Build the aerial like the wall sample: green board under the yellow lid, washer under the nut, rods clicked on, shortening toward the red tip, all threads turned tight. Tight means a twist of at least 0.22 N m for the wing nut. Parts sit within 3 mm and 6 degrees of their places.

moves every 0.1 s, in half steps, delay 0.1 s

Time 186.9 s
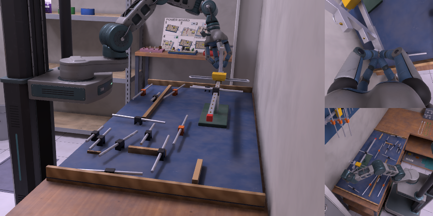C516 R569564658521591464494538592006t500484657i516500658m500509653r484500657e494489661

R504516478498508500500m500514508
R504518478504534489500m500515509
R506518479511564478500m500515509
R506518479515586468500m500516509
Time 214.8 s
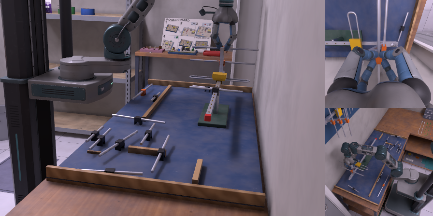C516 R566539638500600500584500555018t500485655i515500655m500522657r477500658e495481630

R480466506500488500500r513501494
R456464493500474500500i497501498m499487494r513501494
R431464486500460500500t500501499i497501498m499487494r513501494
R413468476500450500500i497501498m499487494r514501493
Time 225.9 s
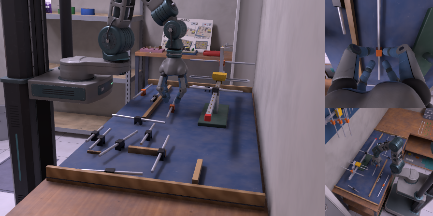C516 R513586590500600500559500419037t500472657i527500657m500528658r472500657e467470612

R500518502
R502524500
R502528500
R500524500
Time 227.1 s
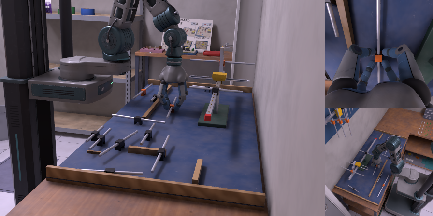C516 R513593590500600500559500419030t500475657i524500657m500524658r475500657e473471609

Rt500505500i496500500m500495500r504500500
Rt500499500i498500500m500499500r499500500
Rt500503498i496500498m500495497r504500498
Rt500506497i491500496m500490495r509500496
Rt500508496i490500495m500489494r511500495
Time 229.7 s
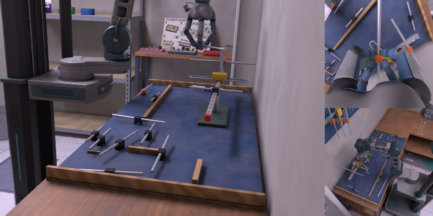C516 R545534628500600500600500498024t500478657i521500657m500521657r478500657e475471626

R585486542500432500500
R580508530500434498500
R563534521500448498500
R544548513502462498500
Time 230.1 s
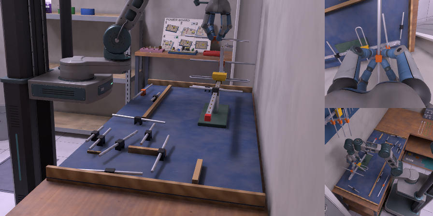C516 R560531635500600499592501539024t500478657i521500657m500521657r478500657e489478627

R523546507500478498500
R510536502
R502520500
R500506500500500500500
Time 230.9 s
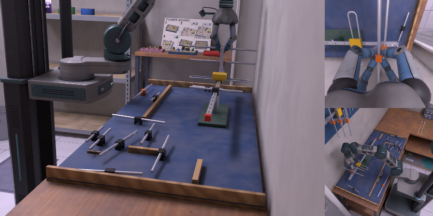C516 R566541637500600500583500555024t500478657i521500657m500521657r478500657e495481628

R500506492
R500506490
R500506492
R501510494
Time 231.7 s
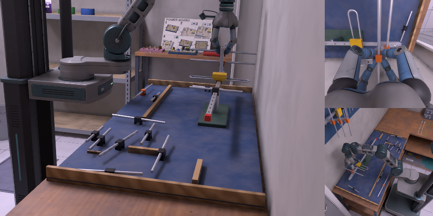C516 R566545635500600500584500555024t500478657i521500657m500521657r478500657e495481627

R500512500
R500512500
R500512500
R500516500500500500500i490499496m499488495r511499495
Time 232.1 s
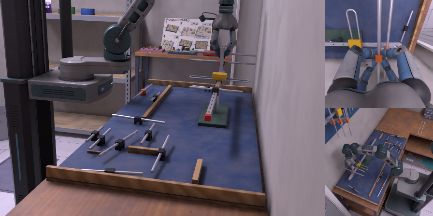C516 R566546635500600500584500555024t500478657i521500656m500521657r478500657e494481627

R500520500
R500522500
R500522498i490499496m499488495r511499496
hold
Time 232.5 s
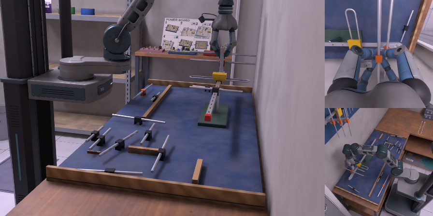C516 R566547635501600500584499555024t500478657i521500656m500521657r478500656e494481627

hold
R500514498m500489495r510500496
R500508498t500503499i495500498m500495498r505500498
R500502498t500499500i501500500m500501500r499500500
R500500500t500498500i502500500m500502500r498500500
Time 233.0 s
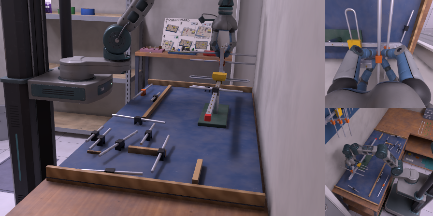C516 R566547635501600500583499555024t500478657i522500657m500521657r478500657e494481627

Rt500496500i504500500m500504500r496500500
Rt500492500i508500500m500510500r492500500
Rt500492500i508500500
Rm500506500
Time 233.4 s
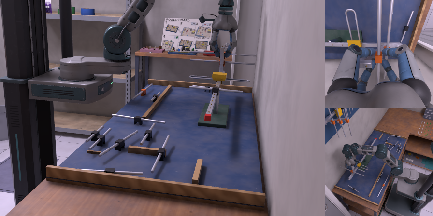C516 R566547635500600500584500555038t500471657i528500657m500528657r472500657e494481627

R500498500t500498501i502500501
R503488507i501500501
R503476515
R493464527500494500500r499500501
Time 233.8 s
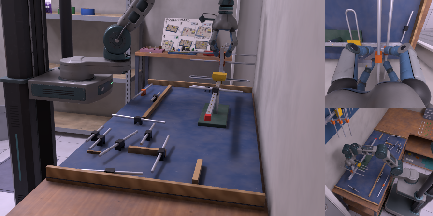C516 R566546636500600500584500555045t500468658i532500657m500532657r469500657e495481627

R477456534500486500500t500504500i496500500m500496500r503500501
R447458540500474500500t500504499i495500499m500495499r504500499
R418468543500462500500t500503500i497500500m500497500r503500500
R396482542500452500500t500503499i496500499m500496499r504500499
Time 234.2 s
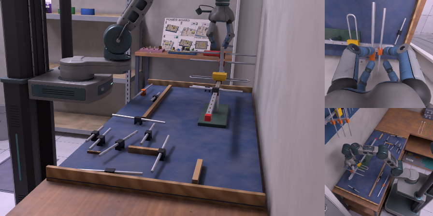C516 R561538643500600500577500563040t500471658i529500657m500529657r471500657e490478630

R385496536500448500500t500499500i500500501m500501500r499500500
R384514530500446502500t500500501i501500500m500500501r500500501
R387530524500446502500t500500501i501500500
R393552517500448502500
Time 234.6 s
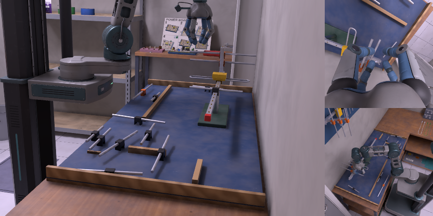C516 R535538652501600500545499590038t500472658i528500658m500528657r472500658e464469626

R400570511500450502500
R408582502500452502500r500500499
R415590495500454502500
R416592489500454502500
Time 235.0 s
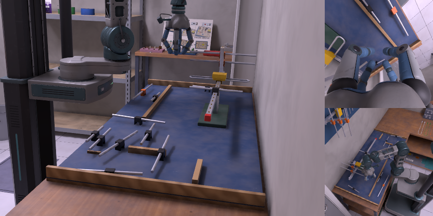C516 R516551653501600500514500599037t500472658i528500657m500528658r472500658e453469621

R417588487500454502500e476502465
R427572487500460502500e487502461
R439556488500466502500e502500460
R447550489500468500500e519496455
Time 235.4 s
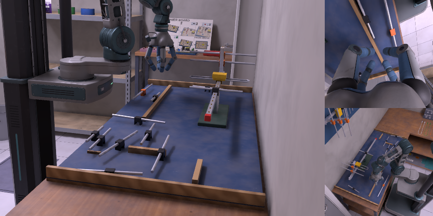C516 R499570651501600500481500598037t500472658i528500657m500528658r472500657e448469614

R445552489502468500500e529494457
R440556486502468502500e528496471
R447548489502472502500e519500487
R462536494500480500500e510502500
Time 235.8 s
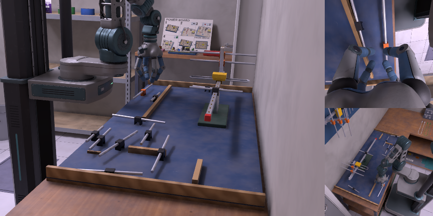C516 R486583648500600500456501590037t500472658i528500657m500528658r472500657e454469606

R480522498500488500500
hold
hold
hold
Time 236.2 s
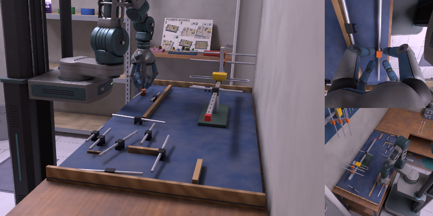C516 R482587648501600500449501586037t500472658i528500657m500528658r472500657e455469607

R500508502502502502500
R499516504502504502500
R502524502
R500528502
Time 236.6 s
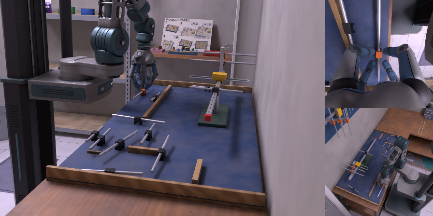C516 R482589648500600501450499587037t500472658i528500657m500528658r472500657e457469610

R500522502e512510513
R500514500
hold
R500502500
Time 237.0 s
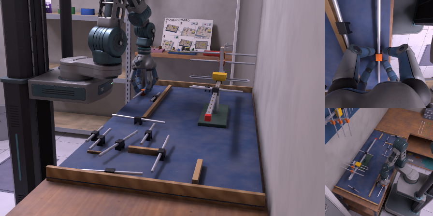C516 R482593648499600500450500587037t500472658i528500657m500528658r472500657e458470612

hold
R500500500t500506499i495500500m500494499r504500500
hold
Rt500506500m500494500
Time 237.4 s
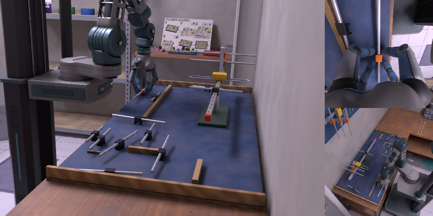C516 R482593648500600501450499587034t500474658i527500657m500527658r473500657e458470612

Rt500505500i495500500m500495500r504500500
Rt500499500i495500500m500501500r504500500
Ri501500500m500501499r504500500
Rt500504498i497500498m500495498r501500499
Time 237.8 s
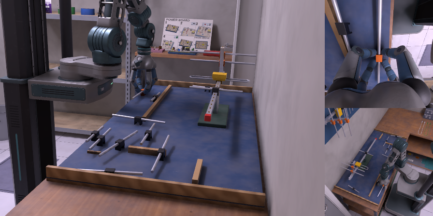C516 R482593649500600501450499587028t500477658i523500658m500524658r477500657e458470612

Rt500508497i492500496m500490496r506500497
Rt500508497i489500496m500488496r508500496
Rt500507498
hold
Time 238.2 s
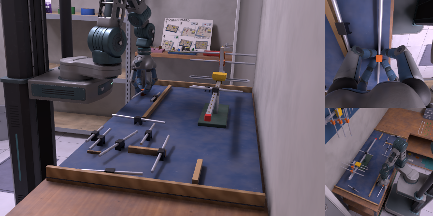C516 R482593649500600501450499587024t500479657i522500658m500522658r478500657e458471612

Ri491500496
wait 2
R500492498
R504480499500502500500
R517462497500510498500
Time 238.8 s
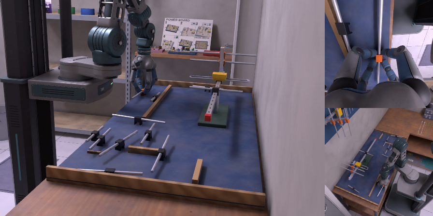C516 R482593649500600501450499587024t500479658i522500658m500522658r478500657e458470611

R533446496500520498500
R551426492500530500500
R563410490500536500500t500508496i489500495m499487494r509500496
R569402489500540500500t500509496i488500495m499486494r510500496
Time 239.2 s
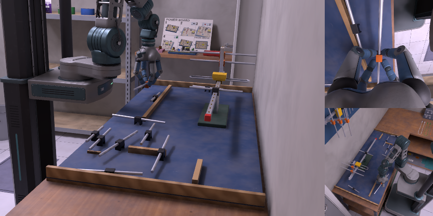C516 R489581648501600501463499593024t500479658i522500658m500522658r478500657e454469604

R572402488500544500500i487500494r511500495
R574402488500544500500
R574400486500544498500m499486493e513504498
R576402485498544498500m499486493
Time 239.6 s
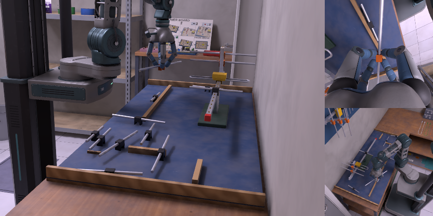C516 R504560645501600501493499600023t500480657i522500658m500522658r478500657e452469600

R577406481500546500500
R586420480500550500500
R595434474500552498500
R604452470500552498500
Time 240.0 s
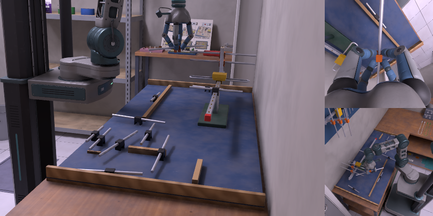C516 R523539640502600501531498595023t500480657i522500658m500522657r478500657e461470604

R612468471502552498500
R618480473502552498500
R616484472500550500500e602546522
R607490475500546500500t500509496m499486494r510500496e600554522
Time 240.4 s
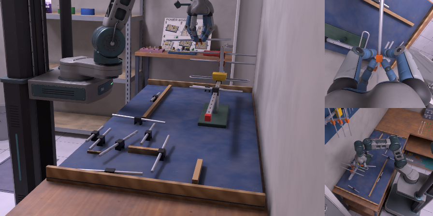C516 R543532635503600501561497579023t500480657i522500658m500522657r478500657e474474609

R592498478502540498500
R566502487502528498500
R540506492500516498500m499485493
R521506496498508498500m499485493
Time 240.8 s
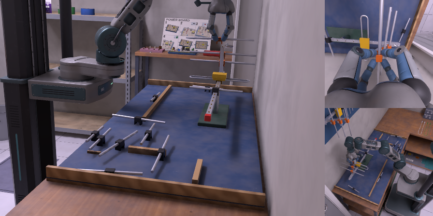C516 R562530630502600502581497559023t500480657i522500658m500522658r478500657e493484613

Rm499485493
Rm499485493
Rm499485493
R500500498i487501494m499485493
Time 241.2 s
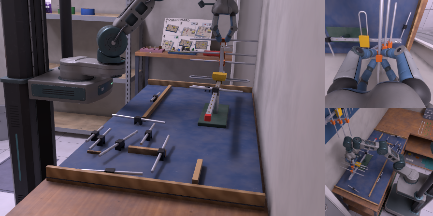C516 R565531630503600501583497556023t500480657i522500658m500522658r478500657e495485614

R501504496500500502500i487501494m499485493
R499506494499498504500i487501494m499485493
R500508492499498504500i487501494m498485493r509501496
R499508494499498504500i487501494m498485493r509501496
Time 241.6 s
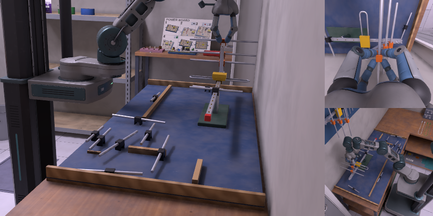C516 R565532629501600501582498557023t500480657i522500658m500522658r478500657e496485614

R500510498i487501494m498485493r509501496
R500512500i487501494m498485493r509501496
R500510500i487501494m498485493r509501496
R500508500i488501494m498485493r509501496
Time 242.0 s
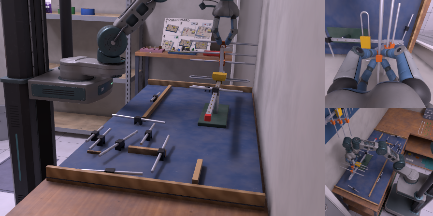C516 R565534628500600500582500557023t500480657i522500657m500522658r478500657e496486614

R502510500i488501494m498485493r509501496
R500510500i488501495m498485493r509501496
R500510498i488501495m498485493r509501496
R500514498i488501495m498485493r509501496
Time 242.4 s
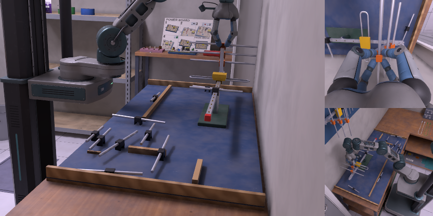C516 R565536628500600500582500557023t500480657i522500657m500522657r478500657e496486613

R500518500i488501495m498485493r509501496
R502522500i488501495m498485493r509501496
R502524498i488501495m498485493r509501497
Ri487500494m500487494r510500495
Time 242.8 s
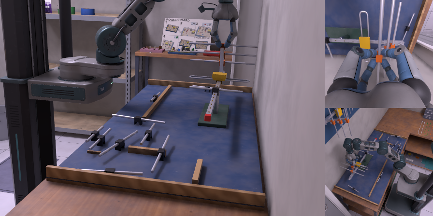C516 R565537628501600501582499557022t500480657i522500657m500521657r479500656e495485613

R502520498
hold
hold
R502510498t500505498i492500497m500491497r507500498
R502502498t500501499i498500499m500498499r502500499
